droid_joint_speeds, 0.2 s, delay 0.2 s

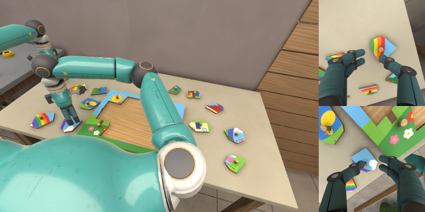R joints 133 13 -68 88 -84 97 68, 360 176 826, 1 0 -100, -80 -60 0, 31, tips 0 -25 145, 12 23 146, -12 24 146. L joints 131 73 -97 61 -72 89 60, 643 386 825, 0 0 -100, 70 72 0, 31, tips 0 25 145, 12 -23 147, -12 -23 147. Torso joints 275. Base. Camera -43 -173 1325, 71 0 -70, 5 -100 6

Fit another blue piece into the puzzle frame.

[0.00, 0.00, 0.00, -0.01, 0.00, 0.00, -0.01, 0.75, 0.000, 0.000, 0.000, 0.000, 0.000, 0.000, 0.000, 0.000, 0.000, 0.00, -0.01, 0.00, -0.01, 0.00, 0.00, -0.01, 0.75, 0.000, 0.000, 0.000, 0.000, 0.000, 0.000, 0.000, 0.000, 0.000, 0.000, 0.005, 0.064, -0.03]
